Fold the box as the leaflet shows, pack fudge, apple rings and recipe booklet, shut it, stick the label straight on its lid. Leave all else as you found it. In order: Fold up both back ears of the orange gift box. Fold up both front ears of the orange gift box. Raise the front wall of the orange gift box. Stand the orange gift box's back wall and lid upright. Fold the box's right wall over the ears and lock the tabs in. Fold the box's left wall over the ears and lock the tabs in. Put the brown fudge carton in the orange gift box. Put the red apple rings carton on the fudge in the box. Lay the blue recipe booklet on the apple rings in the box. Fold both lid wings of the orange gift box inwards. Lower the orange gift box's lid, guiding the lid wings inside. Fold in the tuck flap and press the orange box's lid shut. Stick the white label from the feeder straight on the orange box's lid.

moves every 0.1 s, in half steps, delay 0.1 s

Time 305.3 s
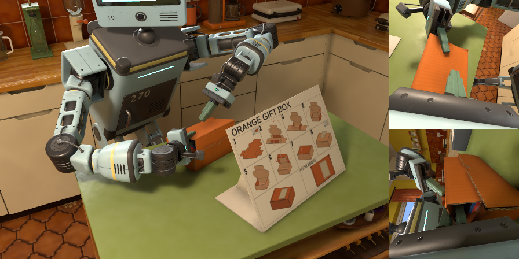C531 R497670522539517590520594474008e399660486 L503664538442571460439494579000e572617627

L502520498500500500500
L504510498
hold
hold
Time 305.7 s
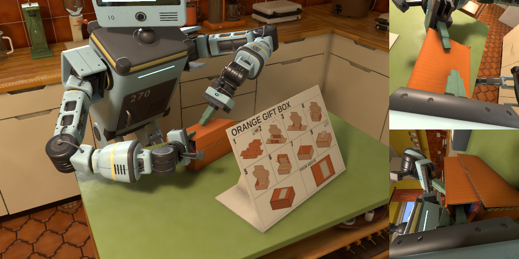C531 R497670522539517590519595474008e399661486 L503667538442570460439494579000e572619627

R500500500500500498512
hold
hold
hold
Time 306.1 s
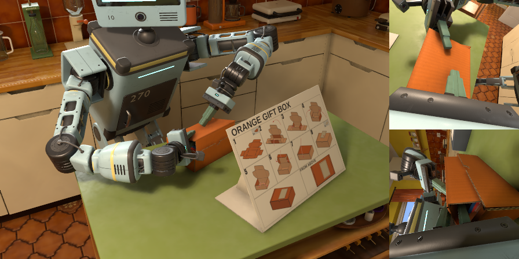C531 R497670522539517590520595474020e399661486 L503668537442570460439494579000e572620627

R500500496
R493498484e498506500
R489494470e494514504
R482492455e494520506
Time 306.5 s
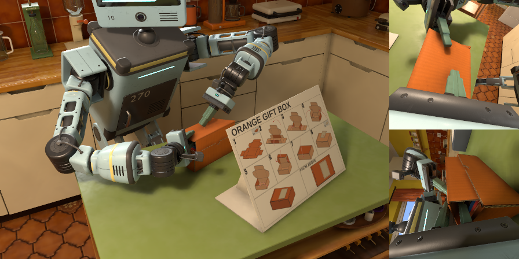C531 R496670520539517590520594474020e399661486 L503668537441570460439494579000e572620627

R476486447e494518506
R466470458e484508503
R461452472
R465452490 L502508500
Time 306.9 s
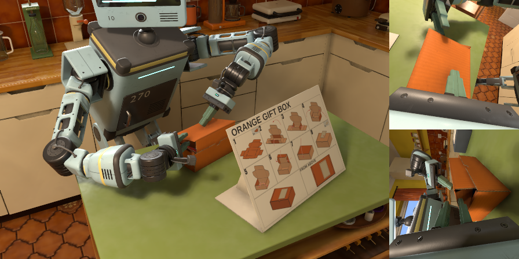C531 R490665510540517590520594474020e397664487 L503668537442570460439494579000e572620627

R476464499 L502512498
R488482503 L504516498
L504518498
L504518498
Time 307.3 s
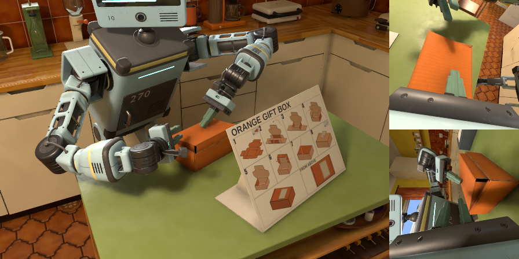C531 R486659510540517590520594474020e392662486 L503670537442570460439494579000e572621626

L504518498
L502516498
L502512498
L502510498
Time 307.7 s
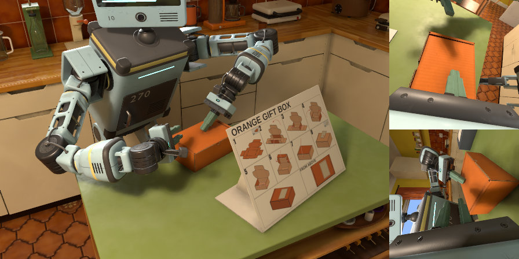C531 R486659510540516590520595474020e392662486 L504673537442571460439494579000e573622626

L502510498
hold
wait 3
R502500496
hold
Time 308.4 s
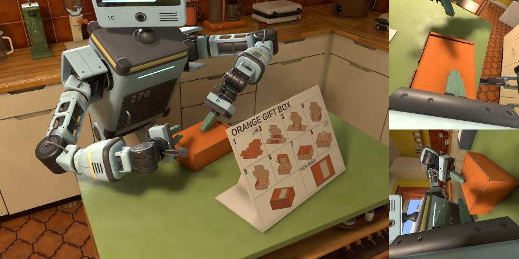C531 R486659510540516590520595474020e392662486 L504673537441570460439494579000e573623626

hold
hold
L506494500
L514476505
L539458524498498498500e508482550
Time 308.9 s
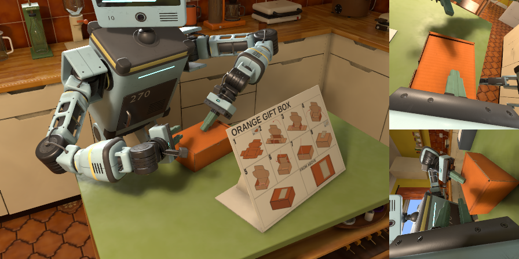C531 R486659509540516590520595474020e392662486 L504672537441570460439494579000e573623626

L562454543496496496500e512484576
L558464541
L539478528500498500500
L519488511500498500500
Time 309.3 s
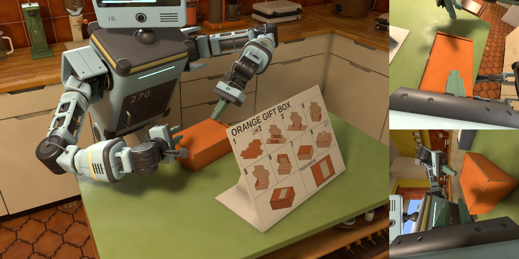C531 R486659510540516590520595474020e392662486 L515664544444571457437496577000e575620639

hold
L500500500
hold
B500500499
B502502490
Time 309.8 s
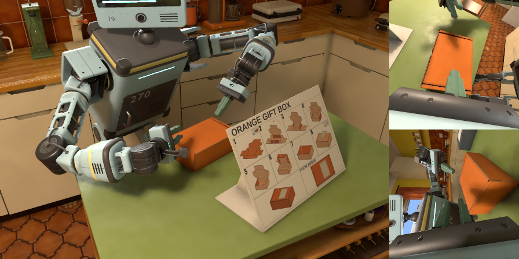C531 R486659509540516590520595474020e392662486 L517662545444571457436497577000e575620642

B504506473
B507510456
B510513443
B511514438
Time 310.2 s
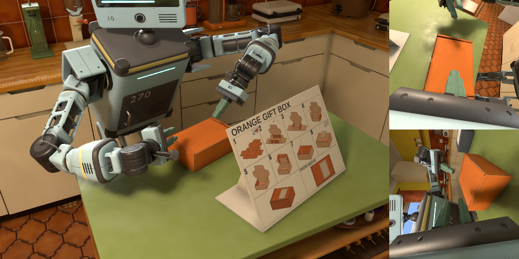C531 R480659506546516587518595473020e385662490 L514662540441571461442497581000e579620631

B510514440
B508512449
B506508463
B503504481
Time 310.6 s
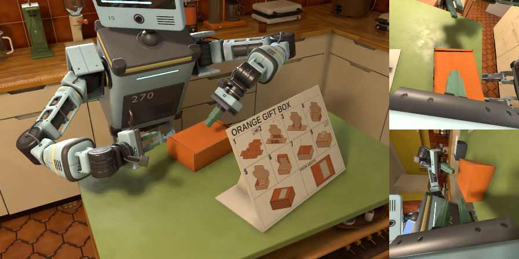C531 R467659500561516578513595470020e371662501 L507663527435571472457496590000e586620606

hold
hold
hold
hold
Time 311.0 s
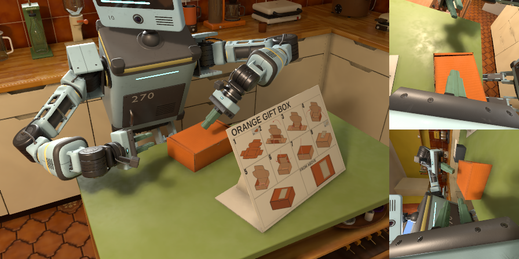C531 R464659499563516576512595470020e368662503 L505662525434571474460496592000e587620601

hold
L516496507504496504526
L537492514510490508500
L565488525519480511500
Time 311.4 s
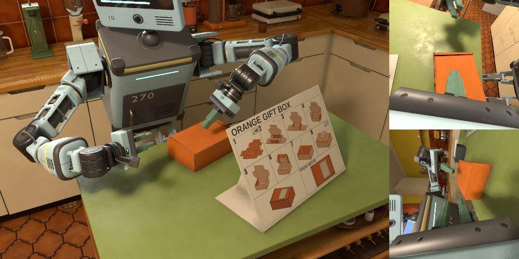C531 R464659499563516576512595470020e368662503 L506662525434570474459495591002e587621602

L586484534527474515500
L598480539531472519500
L602480541531470521500e512510578
L604482541531470521500e507506574
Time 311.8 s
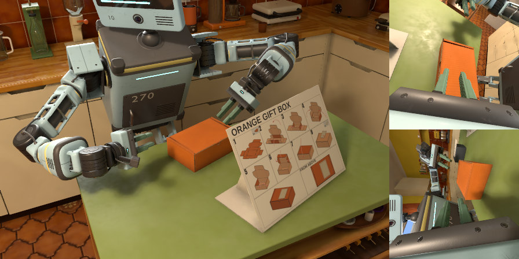C531 R465659499563516576512595470020e368662503 L520659531432568475447478582026e592624617

L604480541531470521500
L604480541531470519500
L602482539531470519500
L604482537531470519500
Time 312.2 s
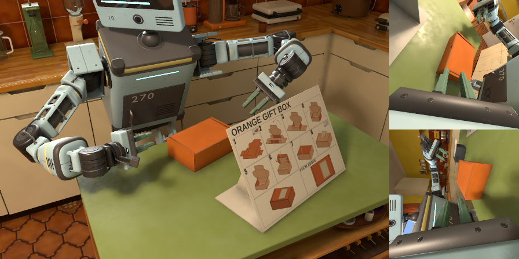C531 R465659499563516576512595470020e368662503 L546654541427563473435449557026e593626632

L606488535533470520500
L607500529533470520500e497500514
L609510519533470518500
L611518511531470519500
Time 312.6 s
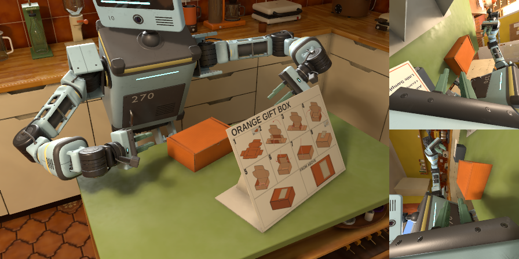C531 R465659499563516576512595470020e368662503 L569652549424558471435429526026e593628639

L610526507531470519500
L606526507531472519500
L600524505531472517500
L576520502523478511500
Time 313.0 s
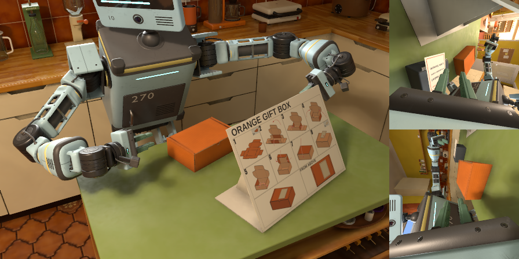C531 R465659499563516576512595470020e368662503 L593656551423554467444417494026e593629633

L548514502514486507500
L522508499
L506502498
hold
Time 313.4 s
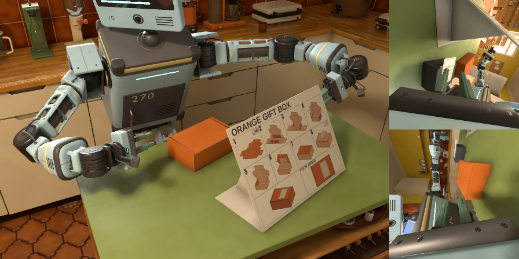C531 R465659499563516576512595470020e368662503 L605659551423553464452415478026e593630626

hold
L500512498496498510500
L500526498489498523500
L500546496480498539500
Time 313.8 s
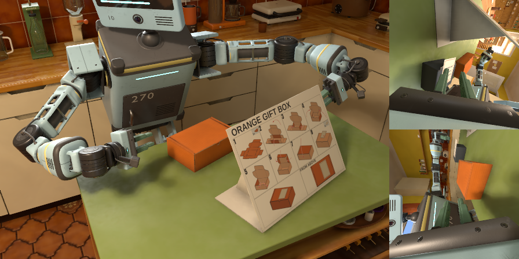C531 R464659499563516576512595470020e368662503 L605661551421548463457412479026e593630625

L498558492474496551500
L487556489478496543500e492560464
L475540487485498529500
L469520487493502516500
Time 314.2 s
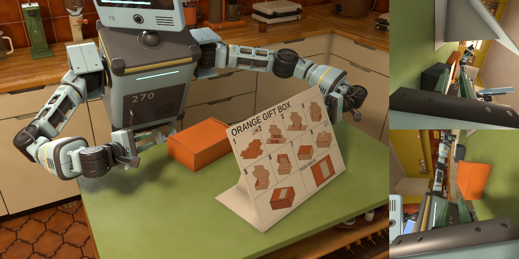C531 R465659499563516576512595470020e368662503 L604671550412517456484402493026e592643618

L469510487
L475504485500502502500
L479500489
L488500495
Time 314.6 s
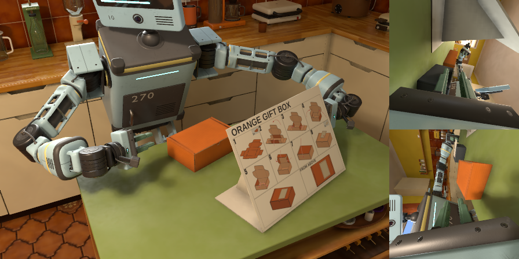C531 R465659499563516576512595470020e368662503 L597674546410509457492400496026e592645619

hold
L500500500
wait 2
L496502500
L494502500
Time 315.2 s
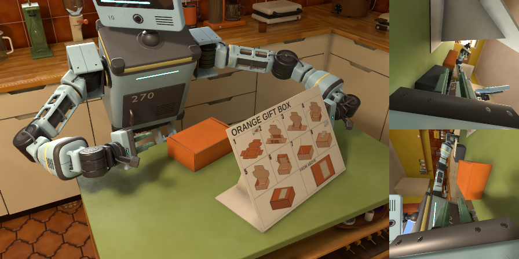C531 R465659499563516576512595470020e368662503 L596674546410509457492400496026e592645620

L496502500
hold
hold
R504496508490496496480 L500500500500500500474
R509492518478490491500 L500498500
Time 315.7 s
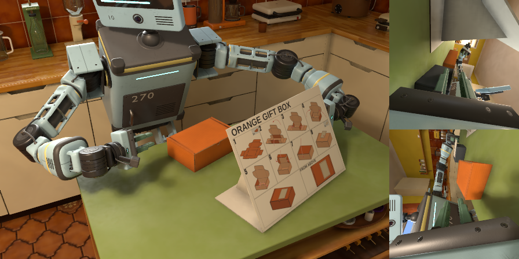C531 R465659499563516576512595470020e368662503 L595674546410509457492400496026e592645621

R517488531461484484500 L502484496
R524492541447478478500 L504466490
R532502547437474475500 L501434478498498500500
R536514544435472475500e531484487 L493418472
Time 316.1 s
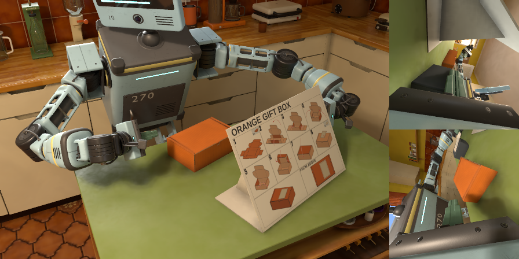C531 R468657505557531576527581448000e372660501 L596671545410509457492400496000e592643620

R534520538443476477500e526484489 L467438480500496498500
R530518533449478480500 L439468489498492496500
R528518533451480480500 L420486494498490494500
R530518535449480478500 L410490494498488494500
